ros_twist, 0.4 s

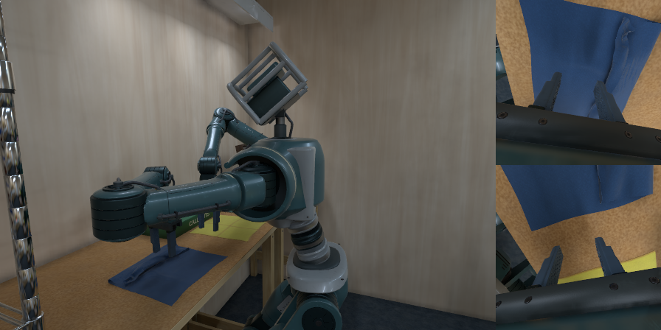R 280 -11 82, 2 5 -100, 97 -25 1, 50. L 328 195 81, -2 -4 -100, 97 -25 0, 50. Base. Camera -114 898 434, 26 -95 -14, -96 -26 -2

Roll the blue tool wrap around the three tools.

right_twist: {linear: {x: 0.000, y: 0.000, z: 0.000}, angular: {x: 0.00, y: 0.00, z: 0.00}}
right_gripper: {position: 0.050}
left_twist: {linear: {x: 0.000, y: 0.000, z: 0.000}, angular: {x: 0.00, y: 0.00, z: 0.00}}
left_gripper: {position: 0.050}
cmd_vel: {linear: {x: -0.049, y: 0.048}, angular: {z: 0.048}}
